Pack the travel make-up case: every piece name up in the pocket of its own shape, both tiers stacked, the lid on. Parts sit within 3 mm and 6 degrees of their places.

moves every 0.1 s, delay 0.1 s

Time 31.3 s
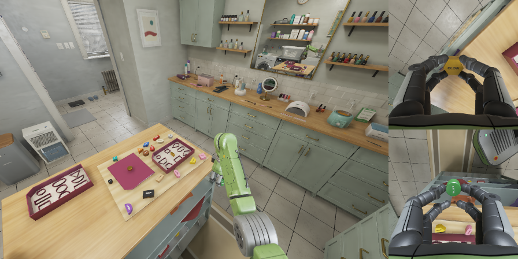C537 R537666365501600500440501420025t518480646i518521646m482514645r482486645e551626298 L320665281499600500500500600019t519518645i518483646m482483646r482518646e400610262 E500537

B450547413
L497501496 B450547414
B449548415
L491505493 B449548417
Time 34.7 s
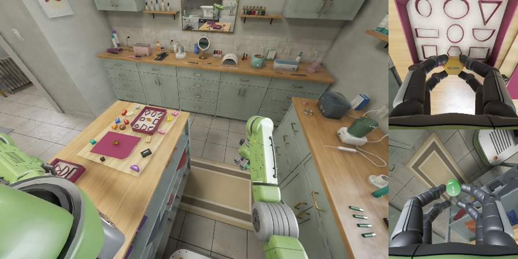C546 R565663350501600500421500439025t518480646i518521646m482514645r482486645e558623276 L334663325499600500525500597019t519518645i518483646m482483646r482518646e401606286 E515545

L500521500
L501518499
L501514499
L501509499
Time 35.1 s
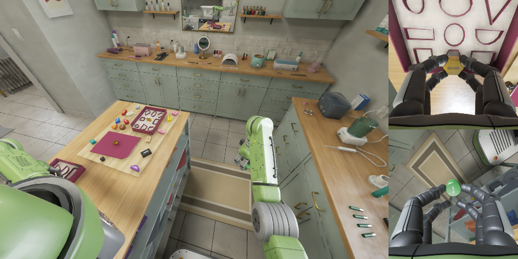C546 R565663350501600500421500439025t518480646i518521646m482514645r482486645e559623276 L334672326500600500524500597019t519518645i518483646m482483646r482518646e401609287 E515545

L501505498
L501501498
hold
L501500499
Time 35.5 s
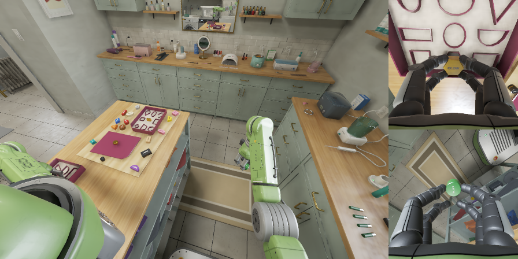C546 R565663350501600500421500439025t518480646i518521646m482514645r482486645e558623276 L334675326500600500524500597019t519518645i518483646m482483646r482518646e401611287 E515545

L501499499
hold
hold
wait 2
L501505498500499500500
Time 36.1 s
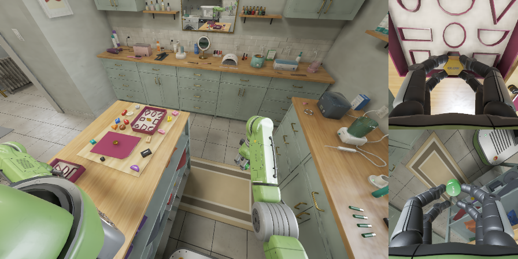C546 R565663350501600500421500439025t518480646i518521646m482514645r482486645e558623276 L334675326500600500524500597019t519518645i518483646m482483646r482518646e401611287 E515545

L501510498
L501511498
L500508499
L500505499
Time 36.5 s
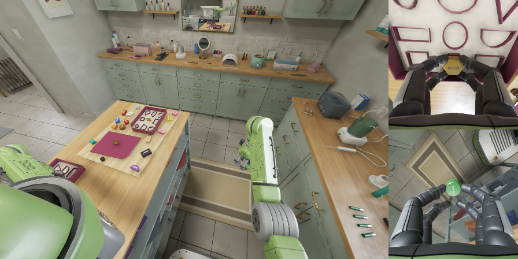C546 R565663350501600500421500439025t518480646i518521646m482514645r482486645e558623276 L334679325500600500524500597019t519518645i518483646m482483646r482518646e401612287 E515545

hold
hold
Lt500498500i500504499m500504499r500496499
Lt500499500i500501500m500501500r500499500
Lt500501500i500499500m500499500r500501500
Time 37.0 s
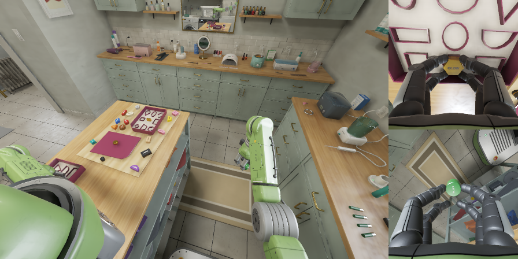C546 R565663350501600500421500439025t518480646i518521646m482514645r482486645e558623276 L333680326500600500524500597019t519518646i518483646m482483646r482518646e400612287 E515545

Lt500501500m500498500r500501500
Lt500502500i500499500r500502500
hold
hold
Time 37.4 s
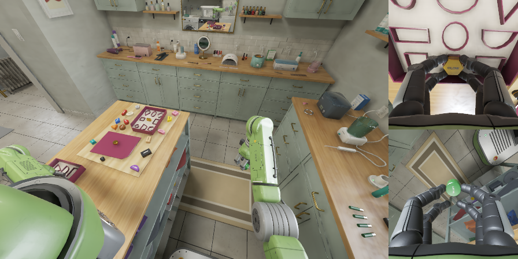C546 R565663350501600500421500439025t518480646i518521646m482514645r482486645e558623276 L333680326500600500524500597022t519520646i518481646m482481646r482519646e400612287 E515545

L501494499t500499500
L502486499
L502476499501499500500
L503471500501498500500t500501500i500498500m500498500r500501500
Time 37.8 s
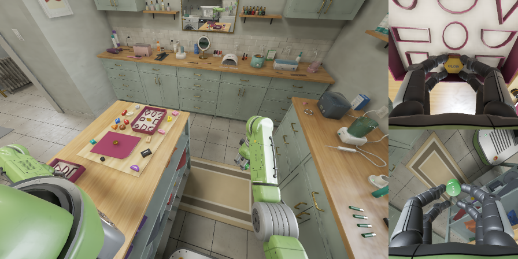C546 R565663350501600500421500439025t518480646i518521646m482514645r482486645e558623276 L334678326500600500523500597023t519520646i518481646m482481646r482520646e401612287 E515545

L509472504500492500500i500497500r500502500
L518480509499485500500m500498500
L530489516500475500500t500501500
L541496523500466500500
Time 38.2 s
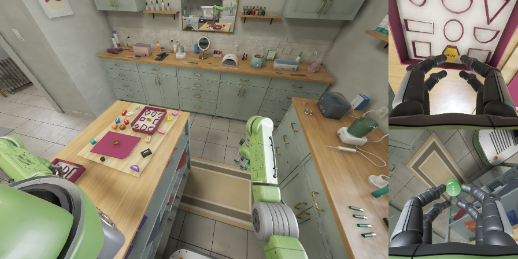C546 R565663350501600500421500439025t518480646i518521646m482514645r482486645e558623277 L337668328500600501512499599026t519521646i518479646m482479646r482521646e403610287 E515545

L551499529500458499500
L556499532500454499500
L559499534500452499500
L559499534500451499500
